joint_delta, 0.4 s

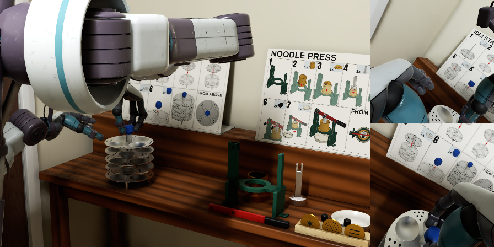R joints 98 21 -102 96 51 -85 104, 731 35 192, -1 0 -100, 92 -39 -1, 27, tips 21 34 153, 34 80 154, 8 81 155. L joints 12 24 -16 123 1 -44 96, 661 125 193, 60 -70 -38, -78 -62 -8, 109, tips 21 7 153, 34 -122 155, 9 -123 154. Torso joints 557. Base. Camera -841 -627 625, 93 28 -24, 29 -96 1

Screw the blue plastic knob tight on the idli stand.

R523588475532545809086512t500494500i500506500m501507499 L500500500499501500500499t500500501m500500500 B500500500
